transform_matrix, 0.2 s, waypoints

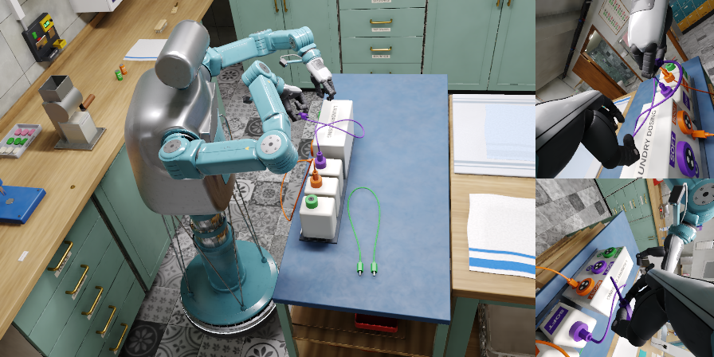R 426 -41 1147, 39 -42 -82, 53 83 -17, 3, tips 19 34 106, 19 59 107, 7 45 63. L 505 76 1121, 14 -25 -96, -47 83 -29, 14, tips 17 -26 106, 17 -68 107, 6 -44 74. Base. Camera 454 -1328 2158, -10 71 -69, 99 0 -15
right matrix: -0.750 0.534 0.391 0.426 0.372 0.829 -0.418 -0.041 -0.547 -0.168 -0.820 1.147; gripper: 0.003; thumb: 0.019 0.034 0.106; index: 0.019 0.059 0.107; middle: 0.007 0.045 0.063
left matrix: -0.871 -0.471 0.140 0.505 -0.491 0.834 -0.250 0.076 0.001 -0.287 -0.958 1.121; gripper: 0.014; thumb: 0.017 -0.026 0.106; index: 0.017 -0.068 0.107; middle: 0.006 -0.044 0.074
base: 0.000 0.000 0.000

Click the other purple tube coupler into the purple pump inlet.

right matrix: -0.783 0.492 0.382 0.382 0.323 0.845 -0.425 -0.018 -0.532 -0.209 -0.820 1.131; gripper: 0.000; thumb: 0.020 0.057 0.093; index: 0.023 0.037 0.092
left matrix: -0.917 -0.387 0.091 0.507 -0.398 0.896 -0.197 0.061 -0.005 -0.217 -0.976 1.106; gripper: 0.015
